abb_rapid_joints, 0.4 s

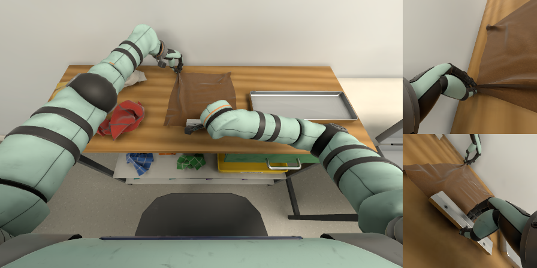R joints 54 29 -61 120 64 -128 127, 426 -34 877, 2 0 -100, 100 -2 2, 24, tips 11 20 104, 16 56 105, 4 57 105. L joints 78 18 -40 22 95 -61 -25, 704 106 871, 2 -2 -100, -70 72 -3, 0, tips 12 -36 103, 18 -47 105, 3 -46 104. Torso joints 248. Base. Head 0 55. Camera 127 0 1355, 47 0 -88, 0 -100 0
T_ROB_R: MoveAbsJ [53.7,29.2,-61.1,120.1,63.6,-128.3,126.7], vmax, fine, tool0;
T_ROB_R: g_MoveTo 23.7;
T_ROB_R: Set_thumb [11.3,20.2,104.0];
T_ROB_R: Set_index [15.8,56.3,104.9];
T_ROB_R: Set_middle [3.8,56.8,105.2];
T_ROB_L: MoveAbsJ [77.5,17.9,-39.8,22.2,94.9,-61.1,-24.8], vmax, fine, tool0;
T_ROB_L: g_MoveTo 0.0;
T_ROB_L: Set_thumb [12.4,-35.8,103.1];
T_ROB_L: Set_index [18.5,-46.9,105.1];
T_ROB_L: Set_middle [3.5,-45.6,103.8];
Set_torso [248.3];
Set_base [0.0,0.0,0.0];
Set_head [-0.1,55.0];

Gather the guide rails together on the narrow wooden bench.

T_ROB_R: MoveAbsJ [56.3,24.6,-62.5,115.3,62.3,-126.8,126.1], vmax, fine, tool0;
T_ROB_R: g_MoveTo 8.6;
T_ROB_R: Set_thumb [14.3,52.0,91.1];
T_ROB_R: Set_index [16.3,36.2,96.9];
T_ROB_R: Set_middle [3.8,45.6,100.9];
T_ROB_L: MoveAbsJ [77.4,18.0,-39.9,22.5,94.8,-61.1,-24.5], vmax, fine, tool0;
T_ROB_L: Set_thumb [13.7,-45.3,99.3];
T_ROB_L: Set_index [17.0,-39.5,101.8];
T_ROB_L: Set_middle [3.6,-44.1,103.1];
Set_base [0.1,0.0,0.0];
Set_head [-0.3,55.0];
